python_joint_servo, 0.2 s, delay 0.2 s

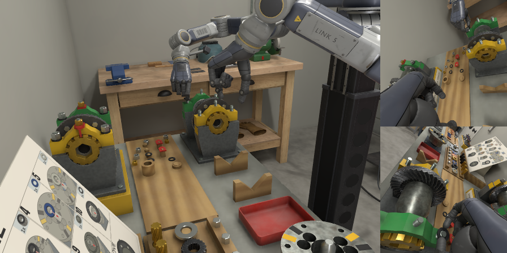R joints 68 86 -96 99 115 -59 -53, 438 -204 161, 0 1 -100, 26 97 1, 9, tips 18 29 107, 18 63 109, 6 44 64, -10 42 57, -22 41 52. L joints 63 81 -62 104 100 -85 -19, 439 200 290, 0 0 -100, -50 86 0, 28, tips 15 -17 124, 15 -76 125, 6 -44 74, -10 -40 66, -21 -39 60. Torso joints 637. Base. Camera 720 835 505, -25 -89 -39, -96 29 -5
right.servo_j([1.181, 1.505, -1.669, 1.726, 2.003, -1.031, -0.920])
right.gripper.move(0.009)
right.move_thumb(0.018, 0.029, 0.107)
right.move_index(0.018, 0.063, 0.109)
right.move_middle(0.006, 0.044, 0.064)
right.move_ring(-0.010, 0.042, 0.057)
right.move_little(-0.022, 0.041, 0.052)
left.servo_j([1.102, 1.409, -1.084, 1.814, 1.746, -1.475, -0.337])
left.gripper.move(0.028)
left.move_thumb(0.015, -0.017, 0.124)
left.move_index(0.015, -0.076, 0.125)
left.move_middle(0.006, -0.044, 0.074)
left.move_ring(-0.010, -0.040, 0.066)
left.move_little(-0.021, -0.039, 0.060)
torso.move(0.637)
base.move(0.000, 0.000, 0.000)

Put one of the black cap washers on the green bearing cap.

right.servo_j([1.180, 1.481, -1.688, 1.719, 1.982, -1.019, -0.930])
right.gripper.move(0.000)
right.move_thumb(0.017, 0.032, 0.105)
right.move_index(0.018, 0.059, 0.106)
right.move_middle(0.006, 0.045, 0.064)
right.move_ring(-0.011, 0.042, 0.058)
right.move_little(-0.021, 0.040, 0.053)
left.gripper.move(0.027)
